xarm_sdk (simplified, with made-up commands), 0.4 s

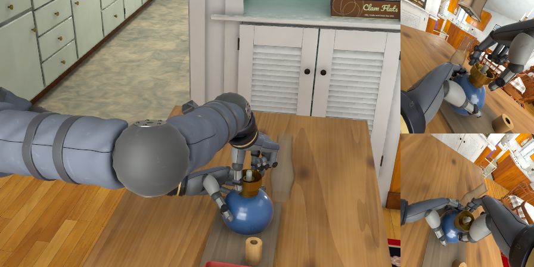R 566 -335 120, 0 0 -100, 96 27 0, 63, tips 15 8 124, 24 85 126, 6 86 126, -10 40 66, -22 39 60. L 567 -330 59, 23 -91 -35, -97 -20 -13, 96, tips 16 16 122, 22 -94 126, 5 -101 125, -12 -100 121, -27 -92 108. Base. Camera -109 -1003 719, 56 69 -46, 77 -63 0
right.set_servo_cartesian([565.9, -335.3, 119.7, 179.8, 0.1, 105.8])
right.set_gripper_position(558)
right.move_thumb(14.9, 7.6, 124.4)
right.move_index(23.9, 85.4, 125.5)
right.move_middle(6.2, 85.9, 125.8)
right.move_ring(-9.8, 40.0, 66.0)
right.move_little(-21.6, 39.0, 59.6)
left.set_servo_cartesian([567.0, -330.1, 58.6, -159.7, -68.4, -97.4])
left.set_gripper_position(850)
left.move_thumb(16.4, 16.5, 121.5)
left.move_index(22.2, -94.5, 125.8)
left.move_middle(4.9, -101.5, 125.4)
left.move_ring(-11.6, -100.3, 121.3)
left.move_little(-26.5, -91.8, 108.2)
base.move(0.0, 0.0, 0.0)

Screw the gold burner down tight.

right.set_servo_cartesian([566.1, -335.7, 119.1, 179.9, 0.1, 105.8])
right.set_gripper_position(309)
right.move_thumb(14.9, 14.2, 124.5)
right.move_index(24.0, 79.1, 125.6)
right.move_middle(6.2, 79.8, 124.9)
right.move_ring(-9.8, 40.0, 65.6)
right.move_little(-21.4, 39.1, 59.7)
left.set_servo_cartesian([567.9, -329.4, 57.0, -159.3, -68.4, -97.7])
left.set_gripper_position(749)
left.move_thumb(12.4, -20.6, 127.6)
left.move_index(19.5, -69.3, 125.3)
left.move_middle(5.9, -86.7, 125.4)
left.move_ring(-11.3, -95.6, 122.2)
left.move_little(-25.3, -89.1, 109.0)
base.move(0.2, 0.0, 0.0)
